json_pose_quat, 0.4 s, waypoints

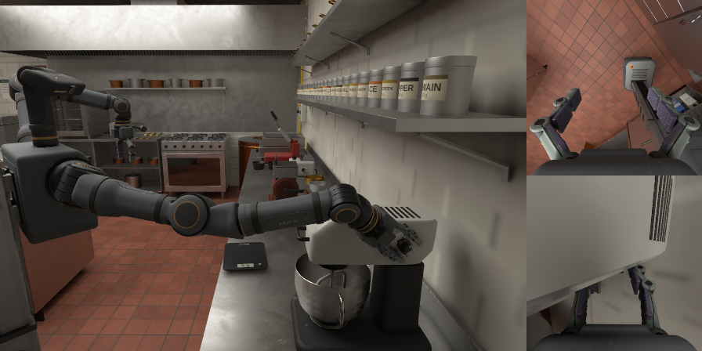R 587 -802 1190, 74 -32 -59, 43 -44 79, 46. L 402 336 1264, 0 0 -100, 0 -100 0, 106. Camera -146 -1065 1546, 68 69 -25, 71 -70 0
{"right": {"position": [0.587, -0.802, 1.190], "rotation": [0.348, 0.796, 0.398, 0.293], "gripper": 0.046}, "left": {"position": [0.402, 0.336, 1.264], "rotation": [0.001, -1.000, 0.000, 0.001], "gripper": 0.106}}

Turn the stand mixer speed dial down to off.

{"right": {"position": [0.587, -0.801, 1.190], "rotation": [0.350, 0.794, 0.401, 0.295], "gripper": 0.001}, "left": {"rotation": [0.000, -1.000, 0.000, 0.001]}}
